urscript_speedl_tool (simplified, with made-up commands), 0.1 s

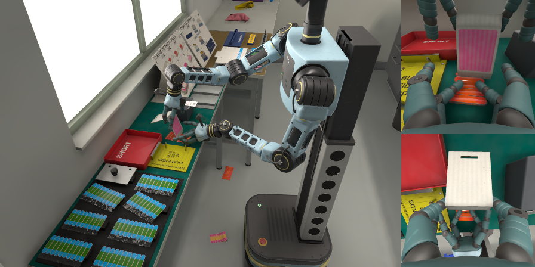R -150 775 1151, -12 99 5, 36 -1 93, 60, tips 19 -35 130, 19 41 132, -19 66 131, -19 -66 131. L -112 846 1124, -91 30 28, 29 0 96, 112, tips 19 66 131, 19 -66 131, -19 -16 130, -19 21 129. Base. Camera 1675, -2 60 80, 100 3 0

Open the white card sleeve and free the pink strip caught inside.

right: speedl(in_tool([0.000, 0.000, 0.000, 0.00, 0.00, 0.00]), a=5)
right: rq_move(154)
right: set_thumb([0.000, 0.000, 0.000])
right: set_index([0.000, -0.011, -0.001])
right: set_middle([0.000, 0.000, 0.000])
right: set_ring([0.000, 0.000, 0.000])
left: speedl(in_tool([0.000, 0.000, 0.000, 0.00, 0.00, 0.00]), a=5)
left: rq_move(0)
left: set_thumb([0.000, 0.000, 0.000])
left: set_index([0.000, 0.000, 0.000])
left: set_middle([0.000, 0.000, 0.000])
left: set_ring([0.000, 0.000, 0.000])
set_base([0.000, 0.000, 0.00])
